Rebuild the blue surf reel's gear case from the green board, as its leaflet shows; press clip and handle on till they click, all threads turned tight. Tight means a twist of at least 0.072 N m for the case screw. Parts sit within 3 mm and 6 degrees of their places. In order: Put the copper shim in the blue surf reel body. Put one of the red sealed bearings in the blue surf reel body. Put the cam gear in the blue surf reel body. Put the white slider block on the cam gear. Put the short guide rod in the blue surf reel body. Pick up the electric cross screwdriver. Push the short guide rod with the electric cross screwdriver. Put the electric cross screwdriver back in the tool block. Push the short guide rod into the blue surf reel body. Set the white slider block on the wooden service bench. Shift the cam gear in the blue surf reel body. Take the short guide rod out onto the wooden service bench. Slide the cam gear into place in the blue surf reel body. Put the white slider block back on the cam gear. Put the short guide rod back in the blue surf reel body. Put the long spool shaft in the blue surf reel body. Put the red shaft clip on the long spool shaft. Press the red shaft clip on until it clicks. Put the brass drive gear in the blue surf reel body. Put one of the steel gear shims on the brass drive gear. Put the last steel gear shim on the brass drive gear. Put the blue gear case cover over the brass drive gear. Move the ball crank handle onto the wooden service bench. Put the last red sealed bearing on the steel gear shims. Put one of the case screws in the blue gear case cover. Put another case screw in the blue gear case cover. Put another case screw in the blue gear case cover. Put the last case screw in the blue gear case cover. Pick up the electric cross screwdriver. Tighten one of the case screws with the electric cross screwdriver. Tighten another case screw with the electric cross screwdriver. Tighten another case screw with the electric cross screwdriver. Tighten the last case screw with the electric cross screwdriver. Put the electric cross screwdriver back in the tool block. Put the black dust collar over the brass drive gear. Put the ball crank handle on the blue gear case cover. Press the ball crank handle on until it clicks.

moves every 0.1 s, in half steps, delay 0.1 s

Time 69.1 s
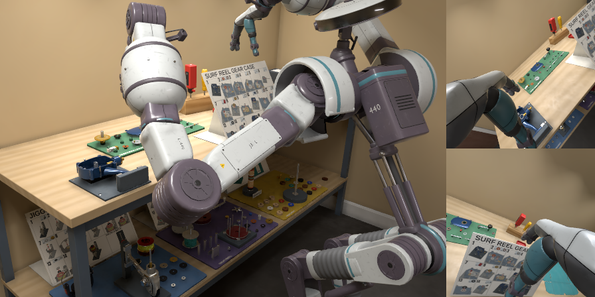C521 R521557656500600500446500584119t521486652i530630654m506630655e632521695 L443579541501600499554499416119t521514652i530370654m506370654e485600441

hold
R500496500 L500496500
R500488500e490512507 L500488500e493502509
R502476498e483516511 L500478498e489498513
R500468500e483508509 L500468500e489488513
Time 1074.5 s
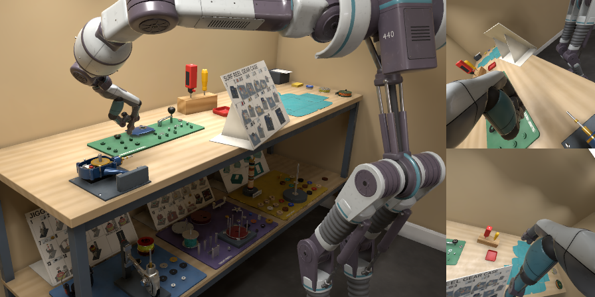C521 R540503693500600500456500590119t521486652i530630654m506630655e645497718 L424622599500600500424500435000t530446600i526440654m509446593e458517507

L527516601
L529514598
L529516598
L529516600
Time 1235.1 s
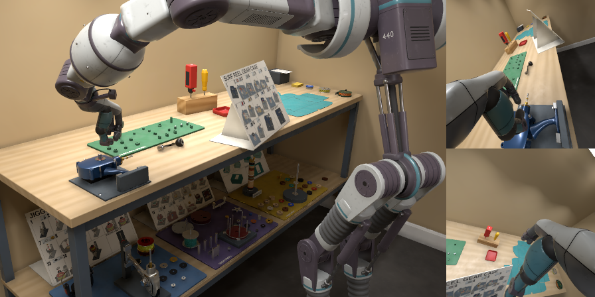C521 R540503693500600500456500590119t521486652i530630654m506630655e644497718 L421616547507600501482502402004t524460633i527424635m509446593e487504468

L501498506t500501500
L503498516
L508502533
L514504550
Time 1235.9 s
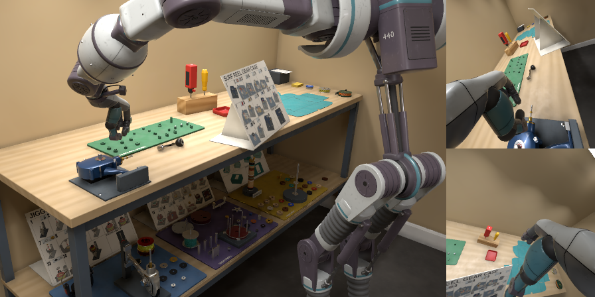C521 R540503693500600500456500590119t521486652i530630654m506630655e644497718 L426617566507600501482502402005t524460633i527424635m509446593e480505475

L526512601502500502500
L527512601
L527512599
L527512599
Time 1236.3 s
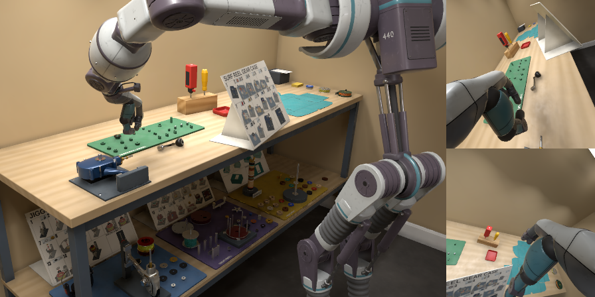C521 R540503693500600500456500590119t521486652i530630654m506630655e644497718 L430619585507600501482502402005t524460633i527424635m509446593e474507482

L526512601502498502500
L528512603
L528512603
L527514601501500504500
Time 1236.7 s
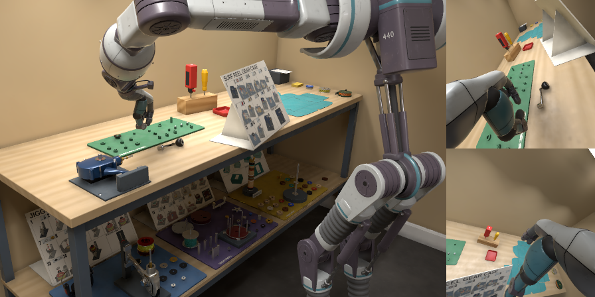C521 R540503693500600500456500590119t521486652i530630654m506630655e644497718 L436622607506600501483502401005t524460633i527424635m509446593e466512492

L527514601
L528514603
L527514601502500502500
L527514597
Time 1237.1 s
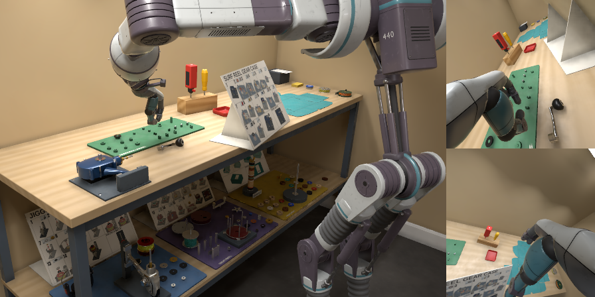C521 R540503693500600500456500590119t521486652i530630654m506630655e644497718 L442625628505600501483502401005t524460633i527424635m509446593e459520506

L527514597503498504500
L527514599
L526514591501500504500e482534575
L521514579501500504500e486524566
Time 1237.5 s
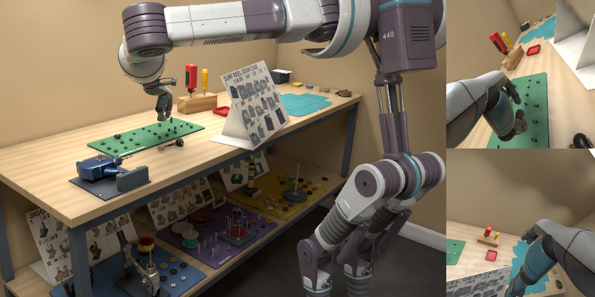C521 R540503693500600500456500590119t521486652i530630654m506630655e644497718 L448629650504600502484503401005t524460633i527424635m509446593e454530521

L516512562503498504500
L513512544
L506508523
L503502507501500504500
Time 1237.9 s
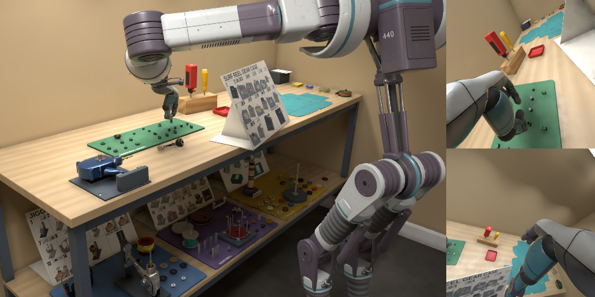C521 R540503693500600500456500590119t521486652i530630654m506630655e644497718 L451632664502600502485502401005t524460633i527424635m509446593e451535533

L500500500
hold
hold
hold
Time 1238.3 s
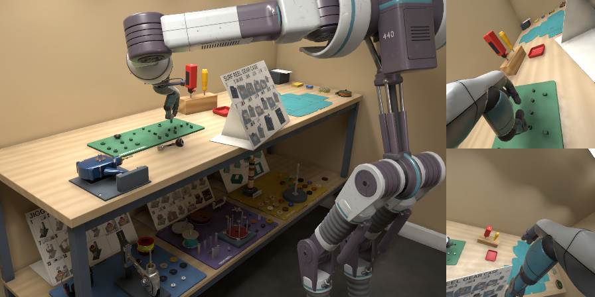C521 R540503693500600500456500590119t521486652i530630654m506630655e644497718 L452632665500600502484502401005t524460633i527424635m509446593e451535534

hold
L508524498
L514548499
L512550500
L504530501
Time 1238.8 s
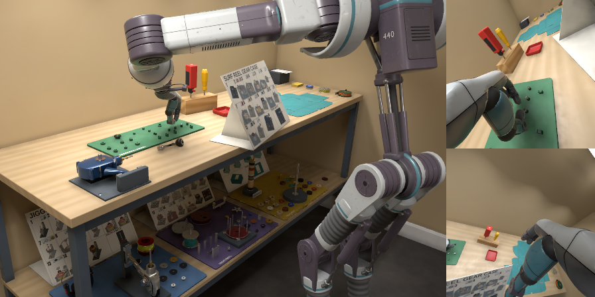C521 R540503693500600500456500590119t521486652i530630654m506630655e645497718 L453638665500600502484502401005t524460633i527424635m509446593e451537535

L500516500
L500508500
hold
hold
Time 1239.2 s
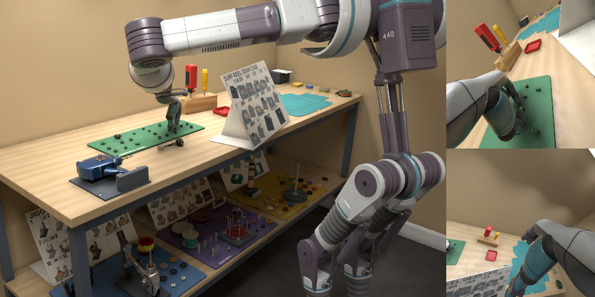C521 R540503693500600500456500590119t521486652i530630654m506630655e645497718 L454642665500600502484502401005t524460633i527424635m509446593e451539536

Lt500498500i500501500
Lt500495500i500504501
Lt500495500
Lt500496500i500505500
Lt500497500i501506500
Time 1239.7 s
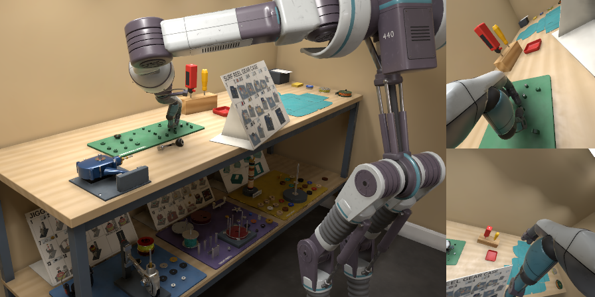C521 R540503693500600500456500590119t521486652i530630654m506630655e645497718 L454642665500600503484503401000t524456633i527427636m509446593e451539536

Lt500497500i501506500
Lt500497500i501505500
Lt500500499i500501499
L500502498t500498498i500502498m500500499
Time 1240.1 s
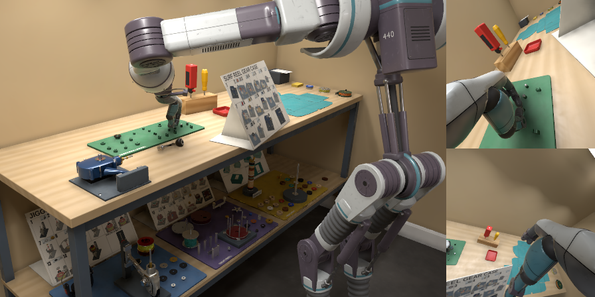C521 R540503693500600500456500590119t521486652i530630654m506630655e644497718 L454641665500600503484503401000t524454634i528432636m509446593e451539536

Lt501497498i501503498m500501496
hold
L500494500t501496498i501504498m500500496
L500488500m500500496
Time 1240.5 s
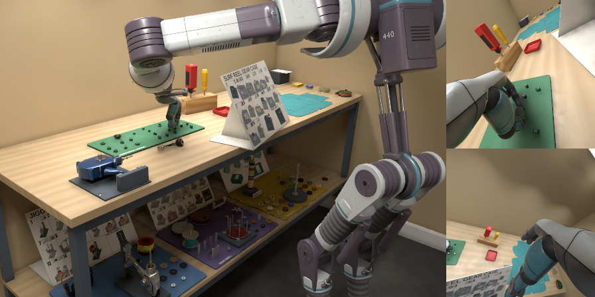C521 R540503693500600500456500590119t521486652i530630654m506630655e645497718 L454641665500600502484503401000t524454633i528432635m509447589e451539536

L500478500m500500496
L500472500m500500496
L500466500
L500466502500502498500m500500496
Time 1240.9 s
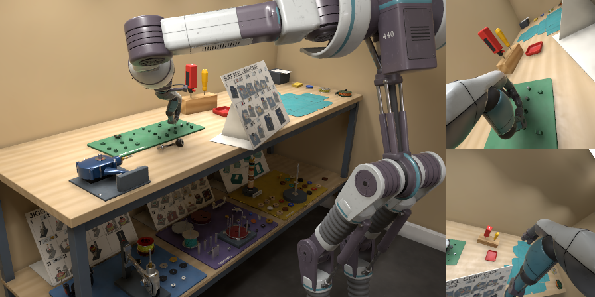C521 R540503693500600500456500590119t521486652i530630654m506630655e644497718 L453636665500600503485503401000t524454633i528432635m509446584e451537535

L500478500
L500490500
Lm500498498
hold
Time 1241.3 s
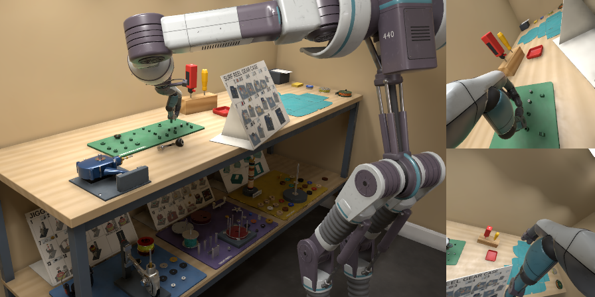C521 R540503693500600500456500590119t521486652i530630654m506630655e645497718 L454632665501600502484503401000t524454633i528432635m509447581e451536533

hold
L497498496500502500500
L494496489500506500500
L489496474500508500500
L482494459500510498500
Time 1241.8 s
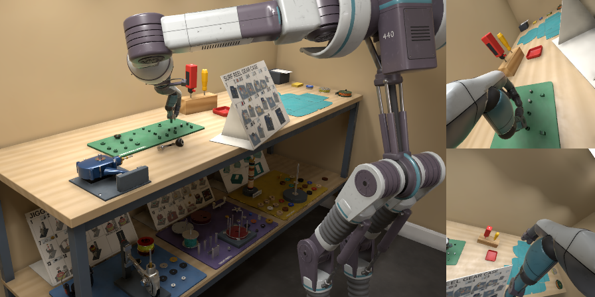C521 R540503693500600500456500590119t521486652i530630654m506630655e645497718 L453632664501600502482503402000t524454633i528432635m509445580e452536533

L475494444500514498500
L468494431500516498500
L462492420500516498500
L459492412500516498500
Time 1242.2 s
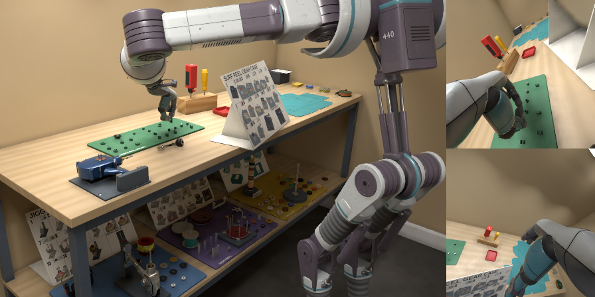C521 R540503693500600500456500590119t521486652i530630654m506630655e645497718 L447630650502600503471503404000t524454633i528432635m509445580e454531522

L458492410498516498500
L458492408498516498500
L458492408498514498500
L456494407498514498500
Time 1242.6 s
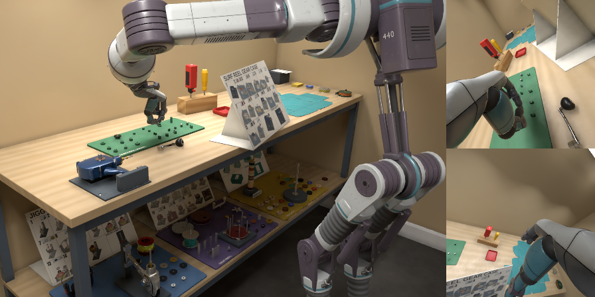C521 R540503693500600500456500590119t521486652i530630654m506630655e645497718 L439628633503600502461503408000t524454633i528432635m509445580e456526514

L455494405497516496500
L457494404497516496500
L457494404498516498500
Re500498500 L455494405498516498500e513488473
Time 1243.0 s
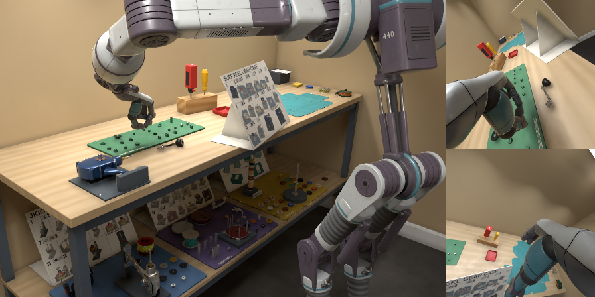C521 R540503693500600500456500590119t521486652i530630654m506630655e645497718 L430627613504600502451503413000t524454633i528432635m509445580e459520506

L455494403496516499500
L455494403496516499500
L457496402496516499500
L458498408498516498500
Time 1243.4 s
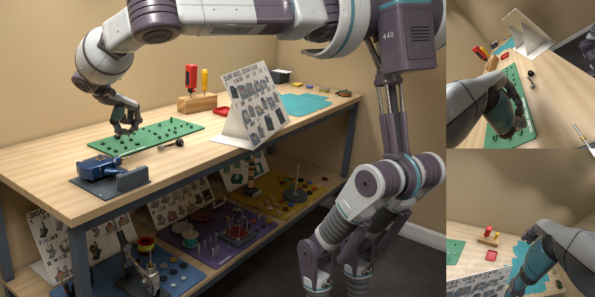C521 R540503693500600500456500590119t521486652i530630654m506630655e645497718 L420625592505600500441503419000t524454633i528432635m509445580e461517500

L458498410498516498500
L461498416496516499500
L467498425496516499500
L471500436496514499500
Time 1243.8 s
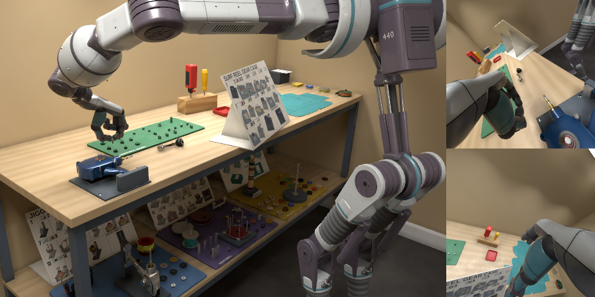C521 R540503693500600500456500590119t521486652i530630654m506630655e645497718 L412624573506600500432503427000t524454633i528432635m509445580e462515498

L478502451496512499500
L483504465496512499500
L490504481
L497502493498504500500
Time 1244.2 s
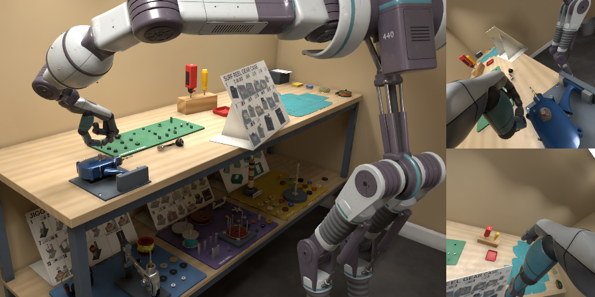C521 R540503693500600500456500590119t521486652i530630654m506630655e645497718 L407624562506600498425503434000t524454633i528432635m509445580e462516499

hold
L500500500
L500500502498500500500
hold
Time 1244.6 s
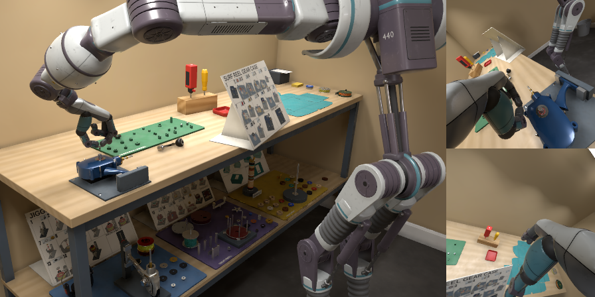C521 R540503693500600500456500590119t521486652i530630654m506630655e645497718 L406624561506600497424503435000t524454633i528432635m509445580e462516500

hold
hold
L498510498500500498500
L496518499
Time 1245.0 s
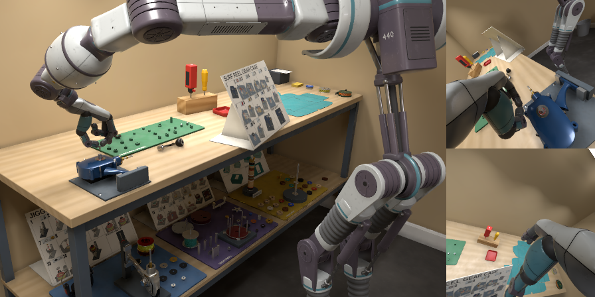C521 R540503693500600500456500590119t521486652i530630654m506630655e645497718 L406625561506600497424502435000t524454633i528432635m509445580e462516500

L496520501
L498514500
L500510500
L500508500
